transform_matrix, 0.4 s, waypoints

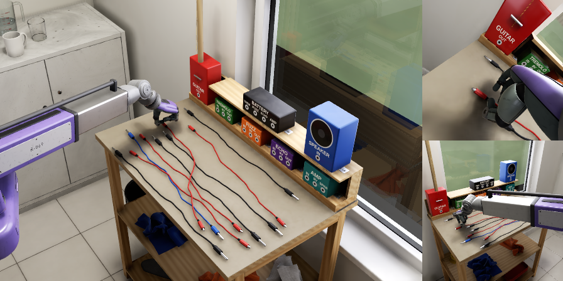R 671 495 863, -1 3 -100, 95 31 0, 5, tips 18 31 104, 18 65 105, 6 36 87, -9 31 79, -18 32 70. Base. Camera 362 -1156 2053, 22 76 -61, 96 -28 0
matrix: -0.309 0.951 -0.012 0.671 0.951 0.310 0.027 0.495 0.029 -0.003 -1.000 0.863; gripper: 0.005; thumb: 0.018 0.031 0.104; index: 0.018 0.065 0.105; middle: 0.006 0.036 0.087; ring: -0.009 0.031 0.079; little: -0.018 0.032 0.070
base: 0.000 0.000 0.000

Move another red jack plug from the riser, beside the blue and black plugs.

matrix: -0.293 0.956 -0.010 0.669 0.956 0.293 0.034 0.504 0.036 0.001 -0.999 0.834; thumb: 0.017 0.032 0.104; ring: -0.009 0.031 0.078; little: -0.018 0.033 0.071
